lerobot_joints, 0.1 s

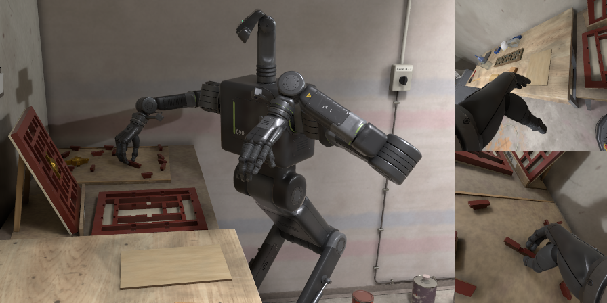R joints 106 140 -108 123 89 -53 -21, 184 -525 881, 0 0 -100, 100 3 0, 20, tips 15 29 124, 24 65 125, 6 64 125, -10 40 66, -21 39 59. L joints 78 69 -39 142 80 -103 63, 336 254 1082, 0 0 -100, -100 0 0, 96, tips 15 12 123, 21 -106 124, 4 -106 125, -13 -107 122, -28 -104 102. Torso joints 275. Base. Camera 1240 1021 1497, -69 -66 -30, -70 72 2
{"right_j1.pos": 106.2, "right_j2.pos": 139.9, "right_j3.pos": -107.9, "right_j4.pos": 123.5, "right_j5.pos": 88.9, "right_j6.pos": -52.9, "right_j7.pos": -20.8, "right_grip.pos": 21, "right_thumb_x.pos": 14.9, "right_thumb_y.pos": 29.3, "right_thumb_z.pos": 124.4, "right_index_x.pos": 23.7, "right_index_y.pos": 65.1, "right_index_z.pos": 125.2, "right_middle_x.pos": 6.3, "right_middle_y.pos": 64.0, "right_middle_z.pos": 125.4, "right_ring_x.pos": -9.8, "right_ring_y.pos": 40.3, "right_ring_z.pos": 66.1, "right_little_x.pos": -21.4, "right_little_y.pos": 39.0, "right_little_z.pos": 59.4, "left_j1.pos": 77.6, "left_j2.pos": 68.9, "left_j3.pos": -38.6, "left_j4.pos": 141.6, "left_j5.pos": 80.1, "left_j6.pos": -103.5, "left_j7.pos": 63.5, "left_grip.pos": 100, "left_thumb_x.pos": 15.0, "left_thumb_y.pos": 12.0, "left_thumb_z.pos": 123.1, "left_index_x.pos": 21.1, "left_index_y.pos": -105.7, "left_index_z.pos": 124.2, "left_middle_x.pos": 4.0, "left_middle_y.pos": -106.2, "left_middle_z.pos": 125.3, "left_ring_x.pos": -12.6, "left_ring_y.pos": -106.9, "left_ring_z.pos": 121.5, "left_little_x.pos": -28.2, "left_little_y.pos": -104.4, "left_little_z.pos": 102.2, "t1.pos": 274.5, "forward.pos": 0.0, "left.pos": 0.0, "turn_left.pos": 0.0}

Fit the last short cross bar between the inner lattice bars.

{"right_j1.pos": 106.3, "right_j2.pos": 140.0, "right_j3.pos": -109.1, "right_j4.pos": 123.4, "right_j5.pos": 88.2, "right_j6.pos": -51.9, "right_j7.pos": -21.1, "right_grip.pos": 13, "right_thumb_x.pos": 14.9, "right_thumb_y.pos": 33.2, "right_thumb_z.pos": 124.4, "right_index_x.pos": 23.7, "right_index_y.pos": 61.1, "right_index_z.pos": 125.2, "right_middle_x.pos": 6.3, "right_middle_y.pos": 59.1, "right_middle_z.pos": 125.4, "right_ring_x.pos": -9.8, "right_ring_y.pos": 39.9, "right_ring_z.pos": 65.7, "right_little_x.pos": -21.6, "right_little_y.pos": 39.2, "right_little_z.pos": 58.7, "left_j1.pos": 77.6, "left_j2.pos": 68.9, "left_j3.pos": -38.7, "left_j4.pos": 141.6, "left_j5.pos": 80.1, "left_j6.pos": -103.5, "left_j7.pos": 63.5, "left_grip.pos": 100, "left_thumb_x.pos": 15.0, "left_thumb_y.pos": 11.9, "left_thumb_z.pos": 123.1, "left_index_x.pos": 21.1, "left_index_y.pos": -105.6, "left_index_z.pos": 124.2, "left_middle_x.pos": 4.0, "left_middle_y.pos": -106.2, "left_middle_z.pos": 125.3, "left_ring_x.pos": -12.6, "left_ring_y.pos": -106.9, "left_ring_z.pos": 121.5, "left_little_x.pos": -28.2, "left_little_y.pos": -104.3, "left_little_z.pos": 102.2, "t1.pos": 274.5, "forward.pos": 0.1, "left.pos": 0.0, "turn_left.pos": 0.0}
